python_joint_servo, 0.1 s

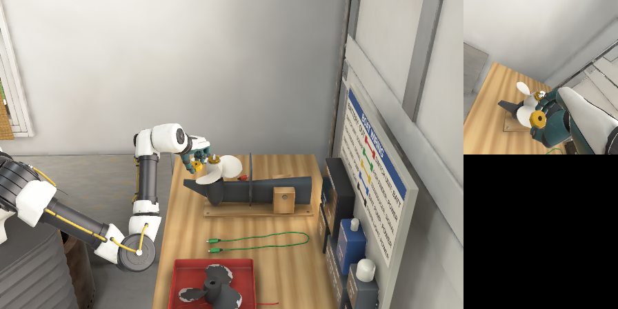R joints 28 47 123 45 -89 16, 509 -360 1064, 20 -3 -98, 97 13 20, 30, tips 15 24 124, 24 69 125, 6 69 126, -10 43 56, -22 42 51. Torso joints 322. Base. Camera -477 -1125 1872, 71 46 -53, 54 -84 -1
arm.servo_j([0.491, 0.818, 2.145, 0.783, -1.560, 0.284])
arm.gripper.move(0.030)
arm.move_thumb(0.015, 0.024, 0.124)
arm.move_index(0.024, 0.069, 0.125)
arm.move_middle(0.006, 0.069, 0.126)
arm.move_ring(-0.010, 0.043, 0.056)
arm.move_little(-0.022, 0.042, 0.051)
torso.move(0.322)
base.move(0.000, 0.000, 0.000)

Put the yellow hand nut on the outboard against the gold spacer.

arm.servo_j([0.768, 0.684, 1.835, 0.993, -1.697, -0.188])
arm.gripper.move(0.015)
arm.move_thumb(0.017, 0.045, 0.118)
arm.move_index(0.022, 0.058, 0.122)
arm.move_middle(0.006, 0.058, 0.122)
arm.move_ring(-0.011, 0.043, 0.055)
arm.move_little(-0.021, 0.041, 0.052)
